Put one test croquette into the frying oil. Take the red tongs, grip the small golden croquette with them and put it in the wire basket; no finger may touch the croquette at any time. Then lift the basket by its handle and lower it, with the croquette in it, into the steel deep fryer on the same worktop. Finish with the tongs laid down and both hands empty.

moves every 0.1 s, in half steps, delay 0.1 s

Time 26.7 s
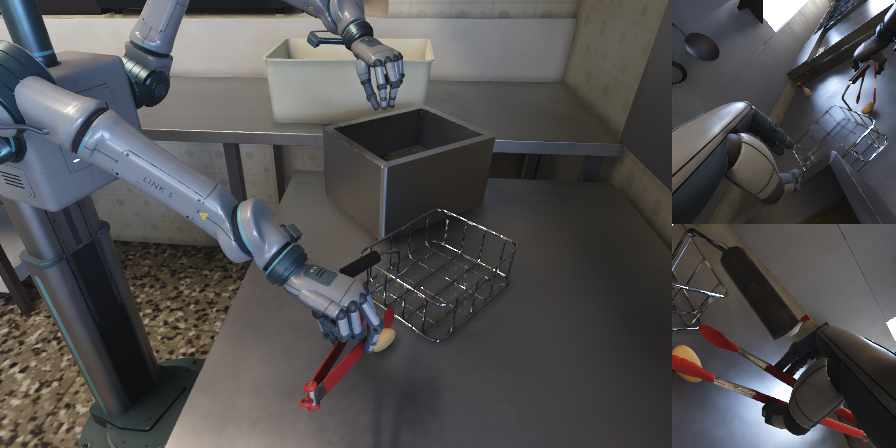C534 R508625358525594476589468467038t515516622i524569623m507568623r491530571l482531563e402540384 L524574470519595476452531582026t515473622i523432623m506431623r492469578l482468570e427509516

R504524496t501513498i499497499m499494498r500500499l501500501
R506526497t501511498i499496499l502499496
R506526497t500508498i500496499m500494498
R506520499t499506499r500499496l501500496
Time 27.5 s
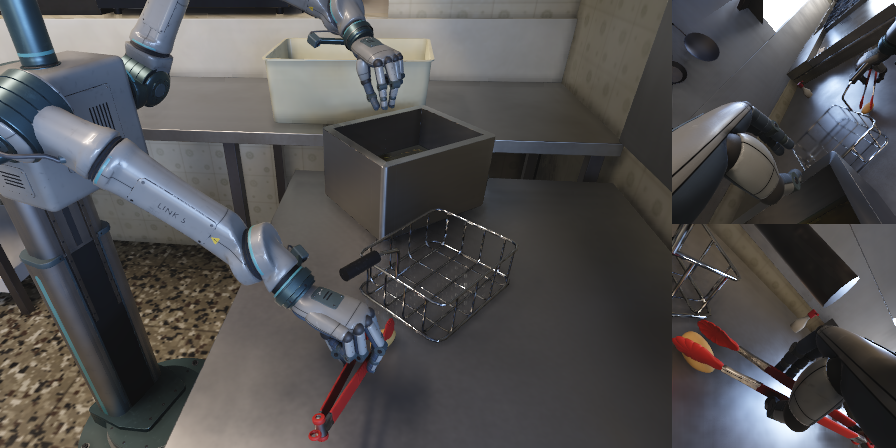C534 R510634358525594476589468467027t515523622i523566622m506564622r492529570l483531561e404547382 L524574470519595476452531582026t515473622i523432623m506431623r492469578l482468570e427509516

Rt499502499m500499500r500501499l500501502
Rt499502500r500501501l500500502
Rt500502499m500499499r500500501l500500501
Rt500501500i500500499m500500499r500499499l500500499
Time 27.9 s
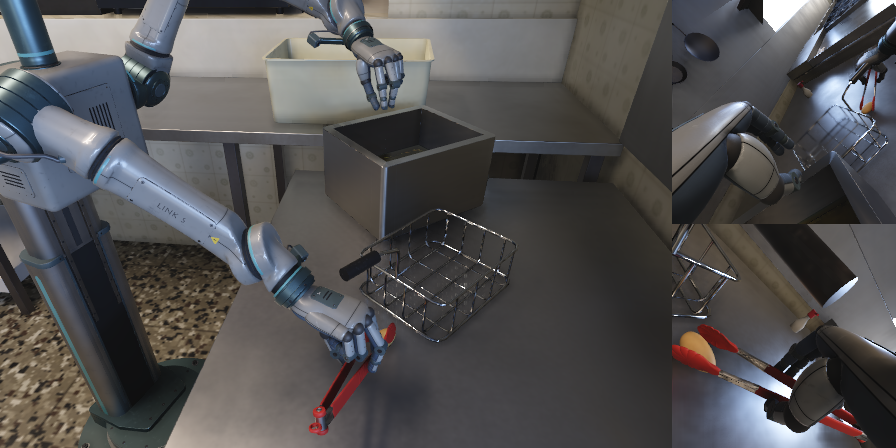C534 R509634358525594476589468467031t515521622i524567623m507566623r492529569l483531561e404547382 L524574470519595476452531582026t515473622i523432623m506431623r492469578l482468570e427509516

Rt500500499i500502499m500502499r500499499
Ri500501500
hold
hold
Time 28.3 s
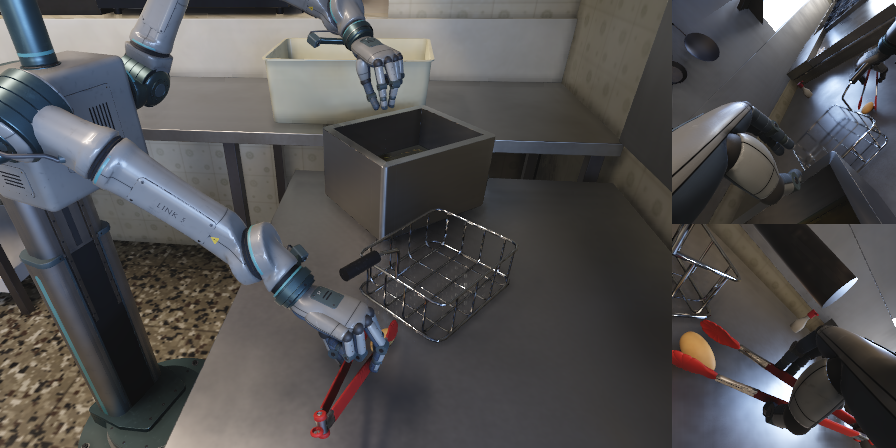C534 R509634358525594476589468467039t514517622i524570623m507570623r492529569l483531560e404547382 L524574470519595476452531582026t515473622i523432623m506431623r492469578l482468570e427509516

Rt501507500i500499500m500498500r499503509l500501510
Rt501512498i499497499m499495499r499502505l500501507
Rr500501499l501500502
Ri500496499r500499496l501500497
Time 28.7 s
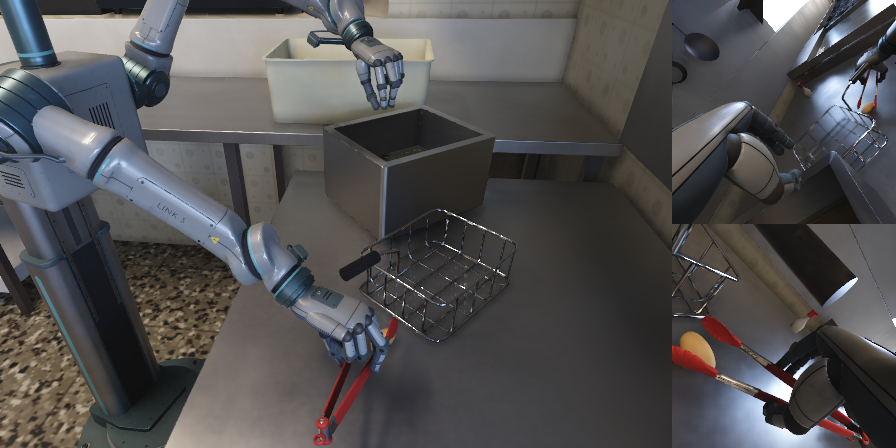C534 R509634358525594476589468467037t515519622i524571623m507570623r492530575l483531567e404547382 L524574470519595476452531582026t515473622i523432623m506431623r492469578l482468570e427509516

Rt500504500i500499500m500497499r500499496l501500497
Rt499502500m500498499r500499496
R498500500500502500500t499501500i500501500m500499500r500500498
R494502499500508502500r500501500l500500502
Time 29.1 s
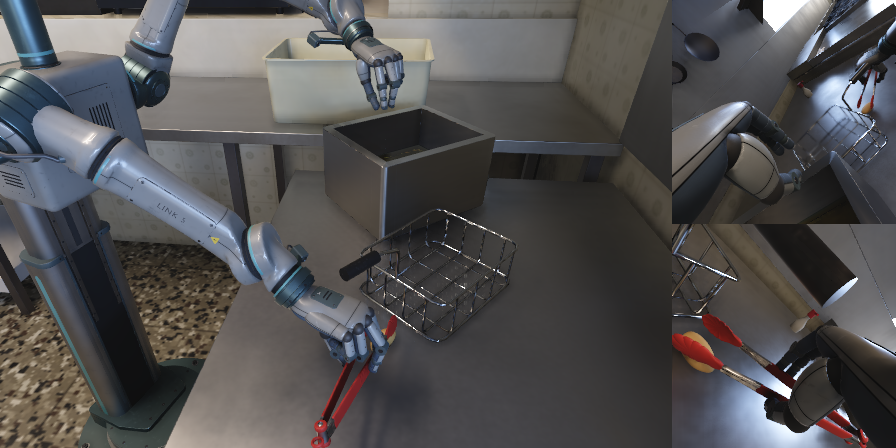C534 R509634358525594476589468467033t515521622i523570623m506568623r492530571l483531563e404547382 L524574470519595476452531582026t515473622i523432623m506431623r492469578l482468570e427509516

R490502499498514504500t499502500m500499500r500501501l500500503
R490504501498514504500r500500502l500500504
R492508501498510504500r500500502
R498514498498506502500t500504499l500501503
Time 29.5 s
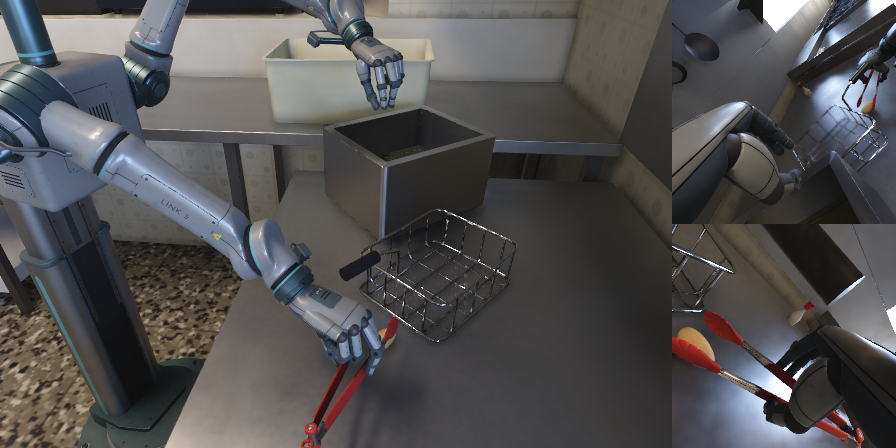C534 R508634357521594473586470460037t514518622i524571623m506570623r492530573l482531565e405546385 L524574470519595476452531582026t515473622i523432623m506431623r492469578l482468570e427509516

R502518498
R504520498t500505499i500498500
R504518498t500507499i500497500m500496499r500500499l501500500
R502510500t500509499i500496500m500495499r500499496l501500498
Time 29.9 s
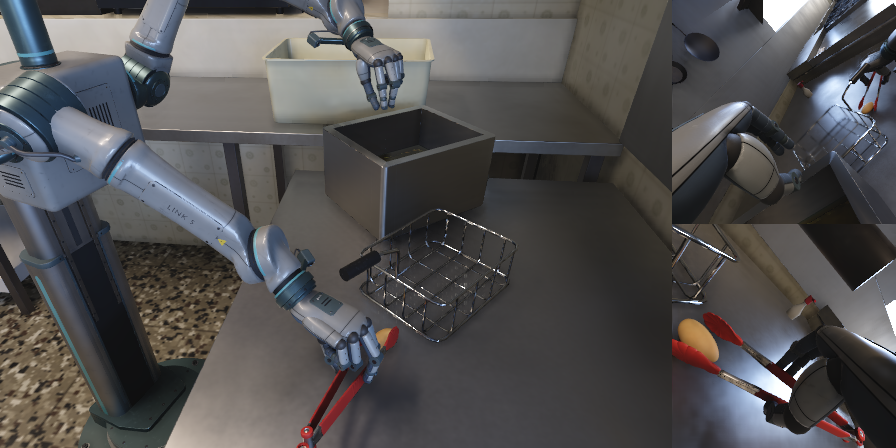C534 R508638357519594472586470458037t514518622i524571623m506570623r492530574l482532567e407549386 L524574470519595476452530582026t515473622i523432623m506431623r492469578l482468570e427509516

Rl501500496
Rt500506499i500499500m500497499r500499496
R500498500t500503499l501500499
Rt500504499i500499500m500497499r499500500l501500501
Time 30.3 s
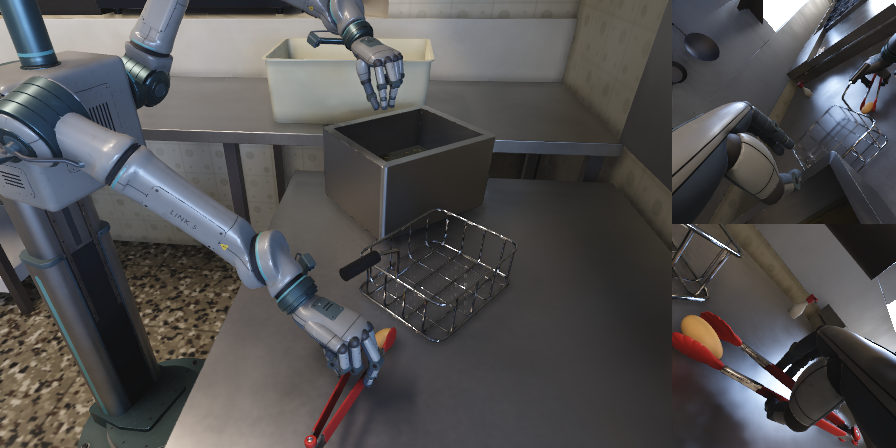C534 R508640357519594472586470458032t514522622i524569623m506568623r492530571l483531563e407550386 L524574470519595476452531582026t515473622i523432623m506431623r492469578l482468570e427509516

Rt500509498i499495499m500494498r499500499
Rt501515497i499493499m500491497r500500497l501500499
Rr500499496l501500496
Rt500514496i499493498m500491497r500499496
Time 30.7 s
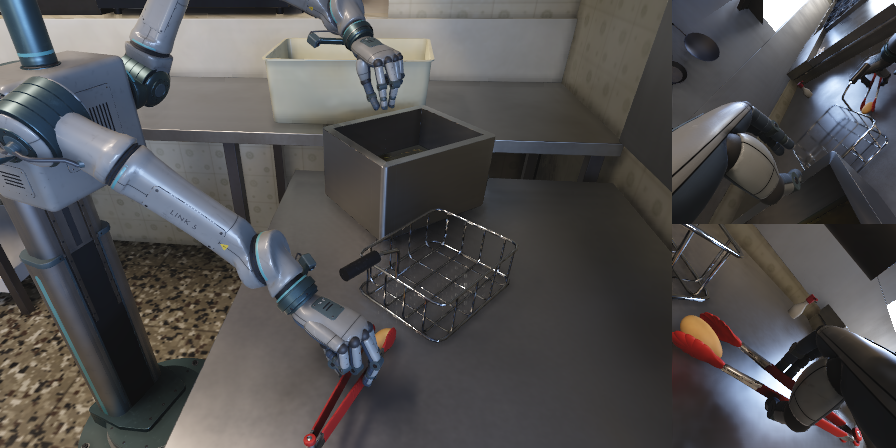C534 R508640357519594472586470458028t515524622i523567623m506566623r492529571l483531563e407550386 L524574470519595476452531582026t515473622i523432623m506431623r492469578l482468570e427509516

Ri499493498r500499496l501500496
Rr500500496
Rt500514496i500494499
hold
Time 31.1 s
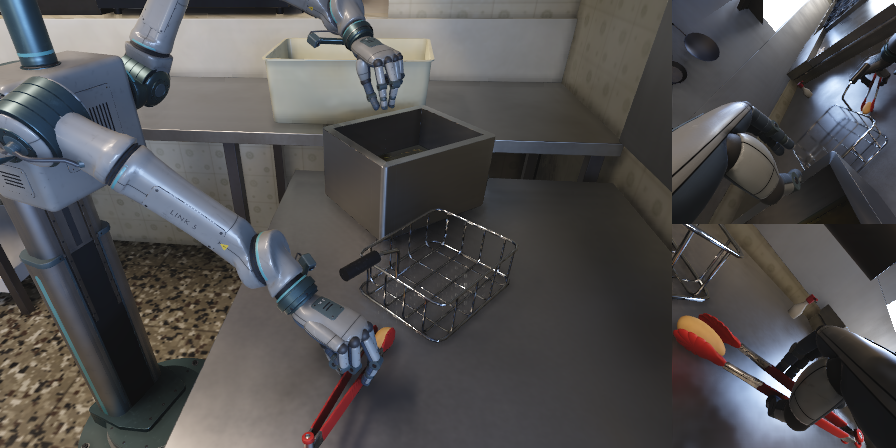C534 R508640357519594472586470458025t514525622i523565622m507564622r492528566l483531558e407550386 L524574470519595476452531582026t515473622i523432623m506431623r492469578l482468570e427509516

Rr500500497l501500499
hold
R498496500
R486482501498498498500
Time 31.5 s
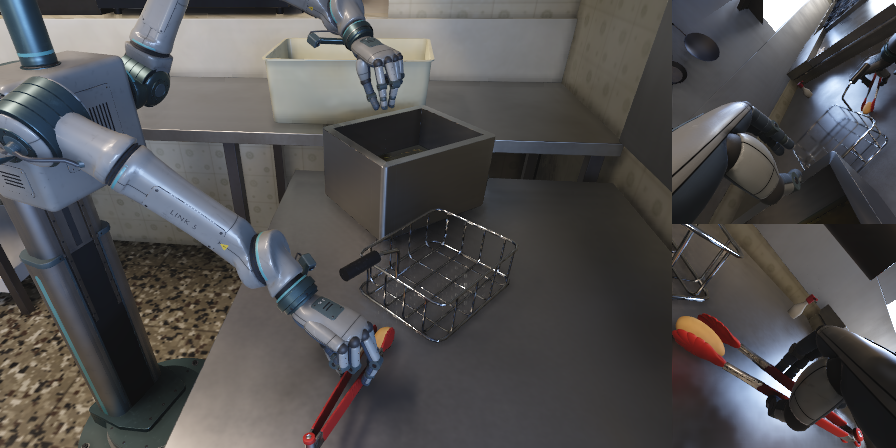C534 R508640357519594472586470458025t514525622i524565622m507564622r492528564l483531557e407550386 L524574470519595476452531582026t515473622i523432623m506431623r492469578l482468570e427509516

R472466503494496497500
R460454504492492497500
R453448508490490497500
R445440513486488495500
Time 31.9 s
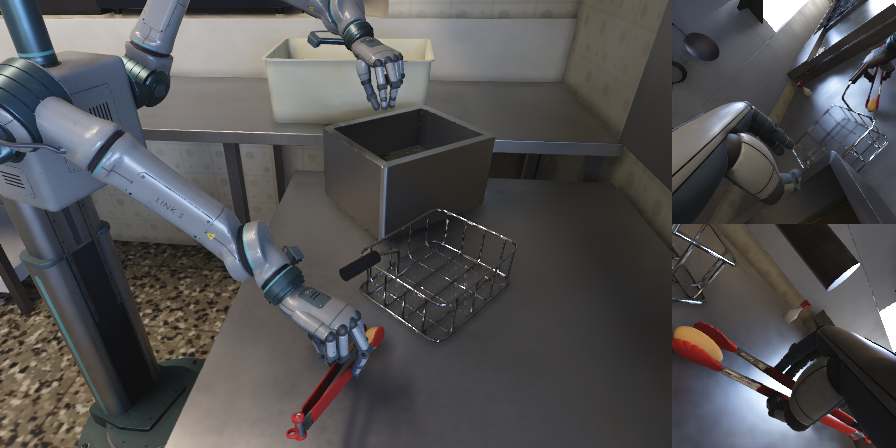C534 R504635357521593470586467461025t514525622i524565622m507565622r493528564l483531556e403543383 L524574470519595476452530582026t515473622i523432623m506431623r492469578l482468570e427509516

R439434518484484495500
R446428525482480498500
R459424532480478498500
R475424538478478500500e460444524
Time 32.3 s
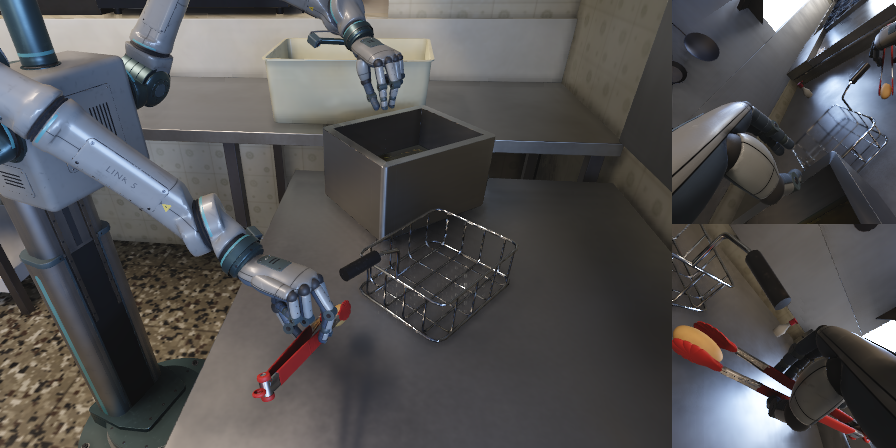C534 R492621360528588462588461474025t514525622i524565622m507565622r493528564l483531556e391529379 L524574470519595476452531582026t515473622i523432623m506431623r492469578l482468570e427509516

R492426545476478504500
R511430551476478506500
R527434554476478506500
R539442555478478506500
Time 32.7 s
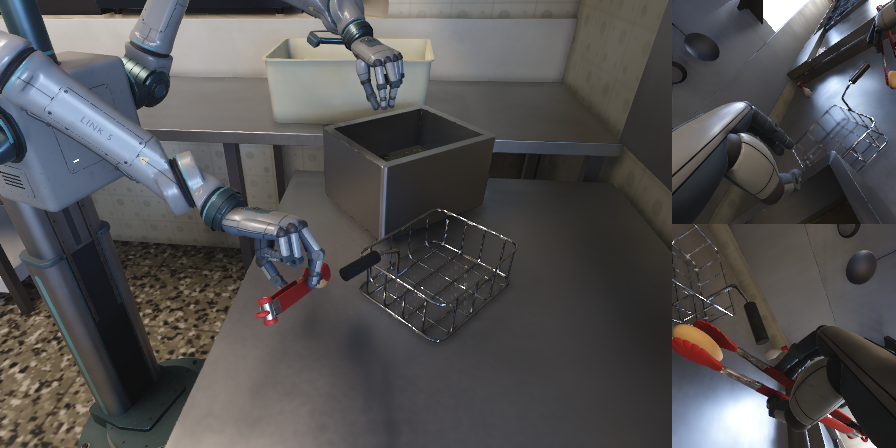C534 R489603370535580452591459499025t514525622i524565622m507565622r493528564l483531556e384518386 L524574470519595476452531582026t515473622i523432623m506431623r492469578l482468570e426509516

R549450556478478504500
R557460557478480504500e528496566
R566468558480480504500e537506571
R569478558480480504500e540518561
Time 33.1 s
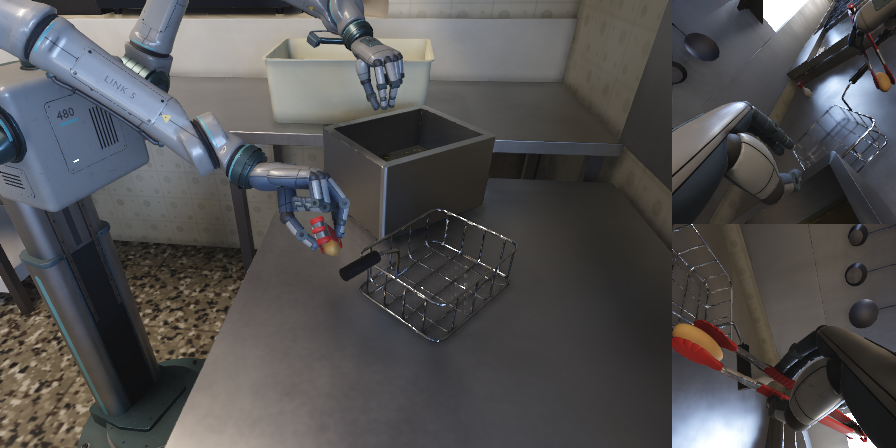C534 R500592382541573445591465521025t514525622i524565622m507565622r493528564l483531556e387514399 L524574470519595476452530582026t515473622i523432623m506431623r492469578l482468570e426509516

R569488556480480504500e542528546
R571498554480480502500e544538522
R573508552482480500500e548550500
R573520550482480500500t502514496e549560488
